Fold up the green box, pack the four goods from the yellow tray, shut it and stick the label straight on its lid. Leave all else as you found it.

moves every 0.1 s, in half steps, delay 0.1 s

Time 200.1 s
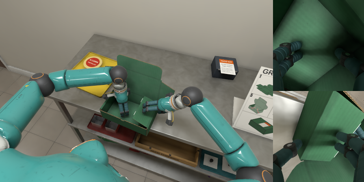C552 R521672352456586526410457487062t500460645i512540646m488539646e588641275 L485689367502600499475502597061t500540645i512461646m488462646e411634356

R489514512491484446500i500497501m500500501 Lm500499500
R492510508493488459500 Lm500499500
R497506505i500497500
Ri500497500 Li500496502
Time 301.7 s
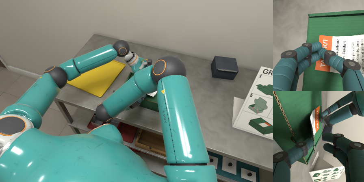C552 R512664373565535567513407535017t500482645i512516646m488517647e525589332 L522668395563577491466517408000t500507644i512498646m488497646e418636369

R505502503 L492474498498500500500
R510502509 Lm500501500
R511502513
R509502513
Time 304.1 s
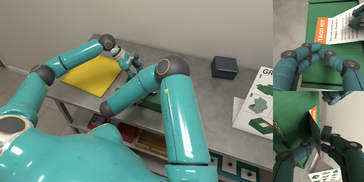C552 R515664376565535567513407535001t500490646i512510646m488508647e527589332 L507666398562578490466516407000t500506644i512498646m488498646e407634368

R500500502i500495500m500499499 L500530502
R502492507495500503500t500502499i500498500m500498499 L500516500
R505486512489500503500t500506497i500497498m500494498
R508482516486500505500t500510494i500494496m500490496
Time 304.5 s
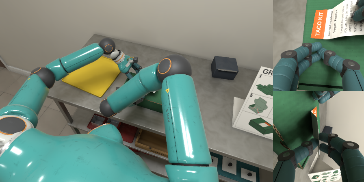C552 R516663377565537566514408537000t500492646i512507647m488507647e528588332 L507670398563577490466516407000t500506645i512498646m488498646e406637367

R506482516488498505500t500514493i500491495m500489495 Lm500501500
R505482514491498504500i500491496
R503484511493500502500t500512494
R504482509496500501500e508480494
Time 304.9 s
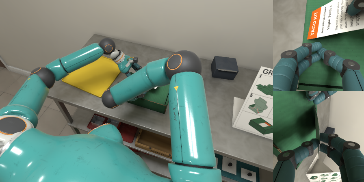C552 R517660380563544564517412545000t500493645i512507646m488506646e533584331 L507670398563577491466516407000t500506645i512498646m488498646e406637367

R504482507496500501500
R503482505496500501500
R503484505496500501500
R502484507496500501500
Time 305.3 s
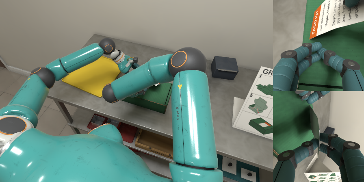C552 R518656381563547562518414547000t500494645i512507646m488506646e535580329 L507670398563577491466516407000t500506645i512498646m488498646e406637367

R502484507495500503500
R502484507495500503500
R503484505496500501500 Lt500499500
R503484505496500501500
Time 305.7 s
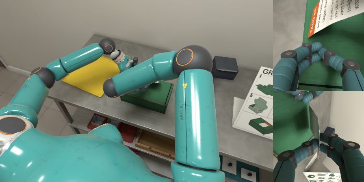C552 R518653382562550560519416551000t500494645i512507646m488506646e537578328 L507670398563577491466516407000t500506645i512498646m488498646e406637367

R501484504496500501500
R501490504
hold
hold
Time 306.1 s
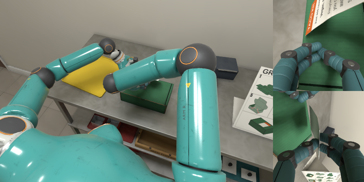C552 R518650383562552559519417553000t500494645i512507646m488506646e539576327 L507670398563577491466516407000t500506645i512498646m488498646e406637367

hold
R500512498507498498500 L500500500
R499522494515494496500 L498490501
R500528492518492494500e482514508 L499482504
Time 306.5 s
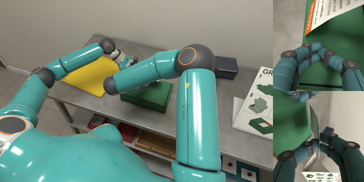C552 R519652382562549561518415550000t500494645i512507646m488506646e538576328 L507670398562578490466516407000t500506645i512498646m488498646e406637367

R500526490518492494500 L499476506t500498499
R498526489517494496500 L498480508
R498528491517494496500 L500480510502500499500
R499530494513496497500 L500482510
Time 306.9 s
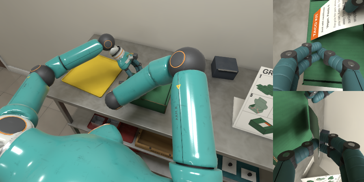C552 R518657381560538571512409539000t500494645i512507646m488506646e535580330 L506665400562578490466516407000t500506645i512497646m488498646e406635368

R499532494 L500482510
R501530496 L500482510
R500526498498500500500 L502484511502500500500
R500516498 L501490506
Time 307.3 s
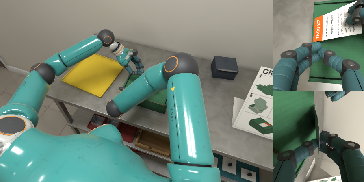C552 R518663380559534573510407535000t500494645i512507646m488506646e532586332 L506661402563578491466517408000t500506644i512497646m488498646e407632369

hold
R500502500
hold
L504502499500502500500
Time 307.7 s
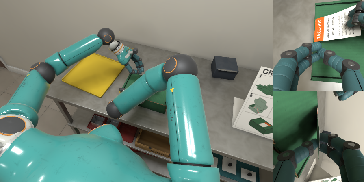C552 R518665379559534573510407536000t500494645i512507646m488506646e532588332 L506660403562578492466518408000t500506644i512497646m488498646e408632369

L528504488501512496500
R502500499 L551508475502524492500
R504500499500498500500 L563510470504528493500
R504500499500496500500 L560512472504524493500
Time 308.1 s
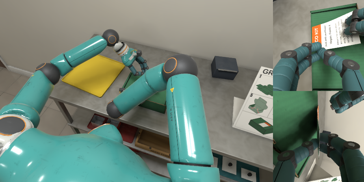C552 R518665379559535573510407536000t500494645i512507646m488506646e532588332 L513661399564575485456520412000t500506644i512497646m488498646e412633370

R502500499500496500500e501492496 L555516476503514497500
Re499492498 L548518481500506498500
R500500500500498502500 L530510489
L509510496
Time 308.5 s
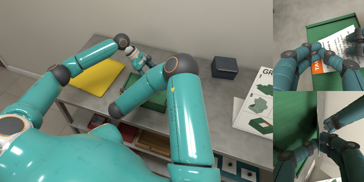C552 R519664379558535574509407536000t500494645i512507646m488506646e532586331 L525664394564574480448522417000t500506644i512497646m488498646e423634369

R502498500500500500500
R500500500
L500502500
L500514500
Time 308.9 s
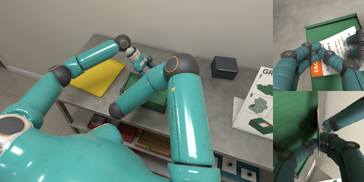C552 R519665379557535574509407536000t500494645i512507646m488506646e533586331 L525665394564574480449522417000t500506644i512497646m488498646e423635369

L500524500
L500526500
L500522500
L500522500
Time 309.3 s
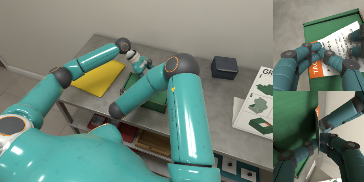C552 R519665379557535574509407536000t500494645i512507646m488506646e533587332 L525669394564574480449522417000t500506644i512497646m488498646e423637368

L500520500
L498518500
R500500500
hold
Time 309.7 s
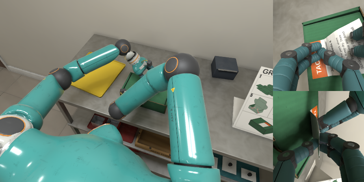C552 R519665379557535574509407536000t500493645i512506646m488506646e533587331 L525670394565573480449523417000t500506644i512497646m488498645e423638368

hold
Rt500506498i500496499m500494498
Rt500499500i500499500m500499500
Rt500498500i500501500m500501500
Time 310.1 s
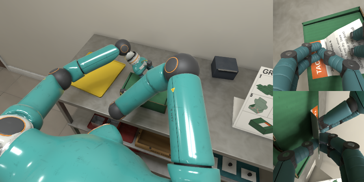C552 R519665379557535574509407537000t500493645i512507646m488506647e533587331 L525670394565573480449523417000t500506644i512497646m488498645e423638368

Rt500497500i500503500m500503500
R501498502t500497500i500504500m500504500
Rt500492500i500509500m500509500 Lt500499500
Rt500490500m500508500
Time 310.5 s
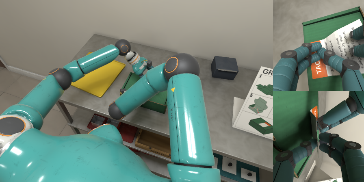C552 R519665379557535574509407536002t500490645i512510646m488509647e533587331 L525670394565573481449523417000t500506644i512497646m488498645e423638368

Rt500490500
Rt500492500i500503501m500503500
hold
Rm500501500
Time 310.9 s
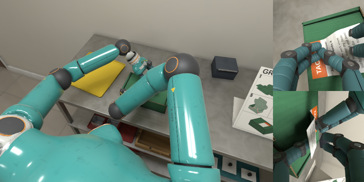C552 R519665379557535574509407536020t500479645i512516646m488516647e533587331 L525670394565573481449523417000t500506645i512497646m488498645e423638368

Rt500499500
R501498502t500501500
Rt500502501
Rt500503501
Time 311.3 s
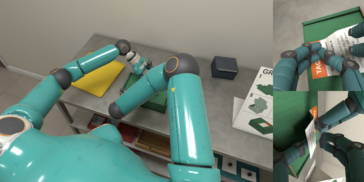C552 R519664379557535574509407536022t500478645i512517647m488517647e533586331 L525670394565573481449523417000t500506645i512497646m488498645e423638368

R500500500t500503500
R499498498
R498498493t500502500
R497500489
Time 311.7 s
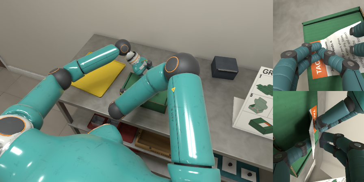C552 R519664379557535574509407536019t500481646i512517647m488517647e533586331 L525670394565573481449523417000t500506645i512497646m488498645e423638368

R495502486
R494500484
R492498482t500504498 Lm500500501
R493498480t500505498
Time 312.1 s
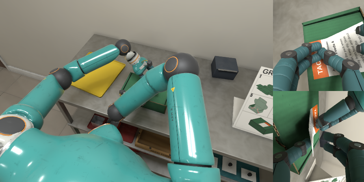C552 R518664376557535574510407536021t500479647i512517647m488517647e533587332 L525670394565573480449523417000t500506645i512497646m488500645e423638368

R494500484t500505498 Lt500499499m500499501
R493500486t500505498
R494500484 Lm500498501
R494500484 L498518501
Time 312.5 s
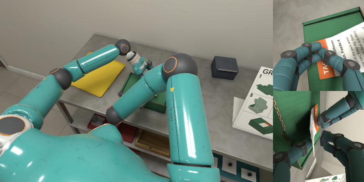C552 R517664374557535574509407536019t500481646i512517647m488517647e532587332 L525670394565573480449523417000t500507645i512497646m488500644e423638368

Rt500504498
hold
Rt500500499
Rt500499500
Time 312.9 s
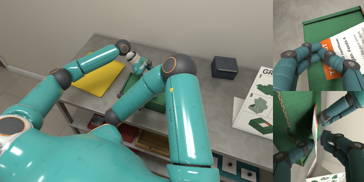C552 R516664372557535574509407536014t500485644i512517647m488517647e531587332 L525670394565573481449523417000t500506644i512497646m488498645e423638368

hold
Rt500498501
Rt500498501
Rt500498501
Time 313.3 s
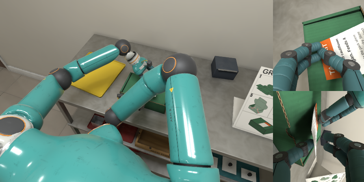C552 R516664372557535574509407536016t500484644i512517647m488517647e531587332 L525670394565573481449523417000t500506644i512497646m488498644e423638368

Rt500498501
hold
Lm500500501
hold
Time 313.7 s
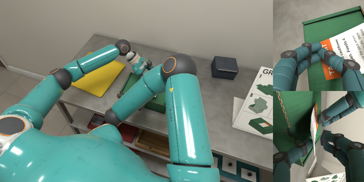C552 R516664372557535574509407536018t500482645i512517647m488517647e531587332 L525670394565573481449523417000t500506644i512497646m488498644e423638368

L498504500
L498482500
R501500506 L500468500503508503500e504470509
R502500511498502500500 L498470500513524505500
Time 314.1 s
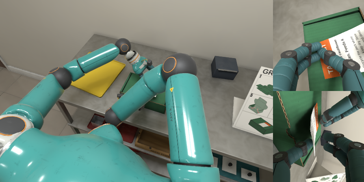C552 R516664372557535574509407536018t500482645i512517647m488517647e531587332 L525668394564574480448523418000t500506644i512497646m488497646e423638368

R501504515496504501500 L496488499520538509500m500501500
R500508516493506502500e498500500 L497496497520542511500
R500506518 L496494499522542512500
R500506516496504501500 L494494499522544510500t500498500
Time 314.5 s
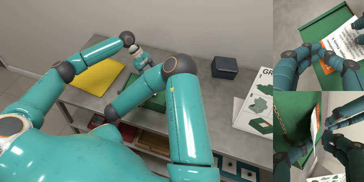C552 R517665375559538571511409539018t500482645i512517647m488517647e531587332 L524665393553581475427529438000t500506644i512497646m488498646e428630370

R500508516496504501500 L497494497522544510500
R502506517494504501500 L497494497522542512500
R501506513496504501500 L499496498518534509500
R501504506 L499500498509518504500
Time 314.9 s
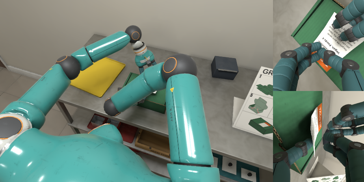C552 R517665379561540568513410541018t500482645i512517647m488517647e532587332 L523663393540588474410531469000t500506645i512497646m488497646e435624370

L498502500
hold
hold
hold
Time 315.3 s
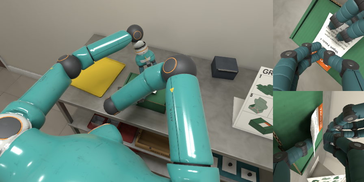C552 R517666379562540568513410541018t500482645i512517647m488517647e532588332 L522663393538589475409531474000t500506645i512497646m488497646e437623370

hold
hold
R500502498
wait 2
R500500500
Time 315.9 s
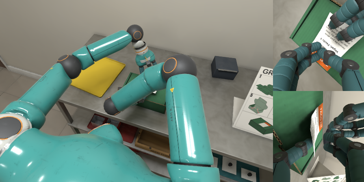C552 R517666379562540568513410541018t500482645i512517647m488517647e532588332 L522663393538589475409531474000t500506645i512497646m488497646e437623370

L500502500
L499516496
L497532489
L496536491
L499530498
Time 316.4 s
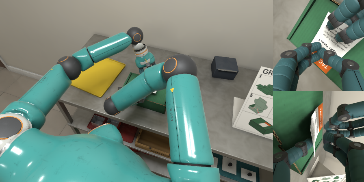C552 R517666379562540568514410541018t500482645i512517647m488517647e532588332 L522666392538589475409531474000t500506645i512497646m488497646e436625370

L500528500
L500528500
L500524500t500490495i500509496m500509496
Lt500479487i500518490m500518491
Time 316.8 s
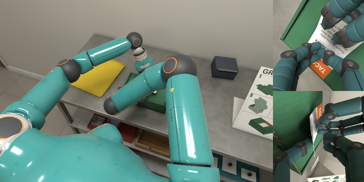C552 R517666379562540568513410541019t500481646i512517647m488517647e532588332 L522671391538589475409532474000t500505644i512497646m488497645e435628369

Rt500501500 Lt500472480i500524485m500524486
Rt500501500 L496520499t500474481m500523487
Li500521487m500522488
Lt500478484
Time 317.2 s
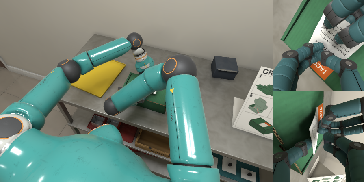C552 R517666379561541568514410542018t500482646i512517647m488517647e532588332 L523671391539589475409533475000t500499641i512502644m488499644e435628369

hold
R499498498
R498498493
R496498491 Lt500480485i500517489m500520489
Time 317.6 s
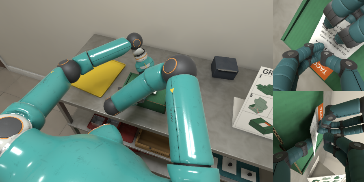C552 R517666378561540568514410541018t500482646i512517647m488517647e532588332 L523671391539589476409533475000t500499641i512502644m488499644e435628370

R495496486 Lt500485490i500512493m500515493
R494496484t500502499 Lt500491494i500508496m500510496
R493498486 Lt500497497i500503498m500505499
R495498488t500503498 Lt500502500i500498501m500499502
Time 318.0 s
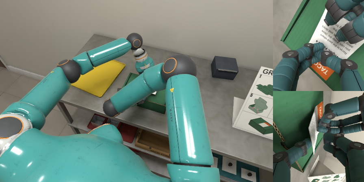C552 R516666377562540568514410541020t500480647i512517647m488517647e531588332 L522671391539589475409533475000t500500642i512502644m488500643e435628370

Rt500500499 Lt500506502i500495502m500496503
Rt500499500 Li500495502m500496503
Lt500505501
Lm500496503
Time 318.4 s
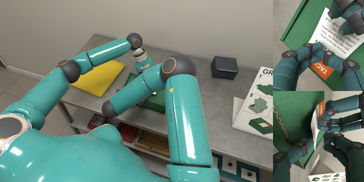C552 R515665375562540568513410541018t500482645i512517647m488517647e531588332 L522671391539589475409532475000t500503642i512500645m488499643e435628369

Li500495502
Lt500505502m500495504
R501500504
hold
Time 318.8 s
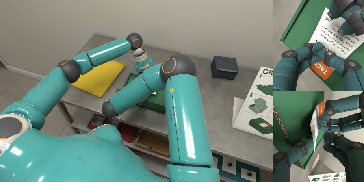C552 R516665375562540568514410541018t500482645i512517647m488517647e531588332 L522671391539589475409532475000t500504641i512500645m488499643e435628370

Lm500494504
Lt500504501
hold
R499502498 Li500501500
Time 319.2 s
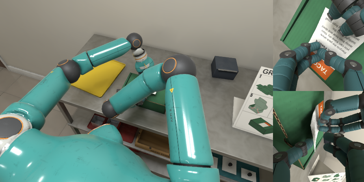C552 R516665375562540568514410541018t500482645i512517647m488517647e531588332 L522671391539589475409532475000t500507642i512495647m488500643e435628370

R495502486 Lt500492496i500509496m500502500
R492500482 Lt500480488i500519489m500512494
R497500489 Lt500473483i500523486m500519490
hold
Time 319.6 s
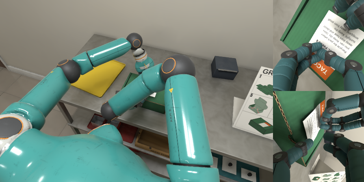C552 R514665373561540568514410541018t500482645i512517647m488517647e530588332 L522671391539589475409532475000t500504641i512500645m488500643e435628370

Lt500478486
hold
R515496497t500494500i500506500m500506500e509486496 L495508503t500482488i500516490m500516492
R548482489e535468492 L495488503t500496497i500502497m500503498
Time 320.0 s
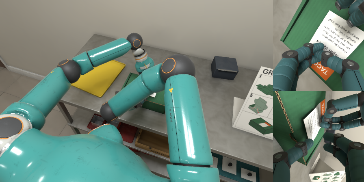C552 R515665372561540568514410541018t500481645i512517647m488517647e530588332 L522671391539589475409532475000t500500640i512502643m488500642e435628370

R574470483e559456486 L497476503t500516504i500483502m500484503
R583468479e571454480 L502476500t500525505i500476503m500476504
R582466483500498500500t500495500i500506500m500506500e570454474 L502486500506506501500
R580468493500494500500t500495500e574456469 L499500504519516507500
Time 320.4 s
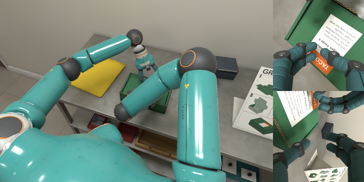C552 R530659368561540568513410541030t500476645i512523647m488523647e541580329 L522667391538589475409532475015t500517644i512485646m488484646e435626370

R581468505500490500500e578454459 L502502507530526511500t500504501m500496501
R582466518498486500500e582454450 L504498509536530511500m500499500
R581466524498484500500 L502502507536530511500
R578468527500482500500e604484437 L500504508536528513500
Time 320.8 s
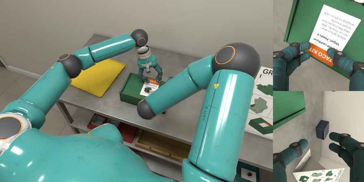C552 R547651370555541573510410543039t500471645i512528647m488528647e558569320 L522667393528595490404528499031t500525645i512477647m488477647e437622370

R577464529502482500500e617496424 L502500511536528511500t500499500i500501500m500501500
R580468528500482500500e622514413 L504502509534530510500
R567472522500484500500e600522421 L502508507530528511500
R536484513e552514455 L501512504525520508500
